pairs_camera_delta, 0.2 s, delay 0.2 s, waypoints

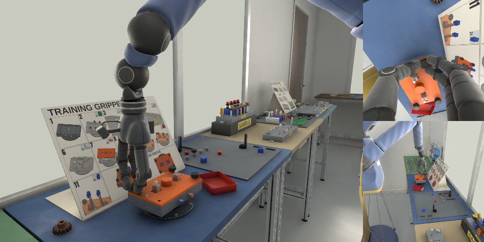R -113 153 612, -1 98 22, -52 -19 83, 10, tips 0 -17 176, 15 17 178, -15 14 178. Base. Camera 342, -1 -98 -19

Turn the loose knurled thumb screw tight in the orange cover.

position x=-3 y=+0 z=+0 rotation rx=+0.2 ry=+26.0 rz=+4.9 grip=-10 thumb thumb_x=+0 thumb_y=+18 thumb_z=-8 index index_x=+0 index_y=-14 index_z=-5 middle middle_x=+0 middle_y=-13 middle_z=-5 | base forward=+0 left=+0 turn_left=+0.0
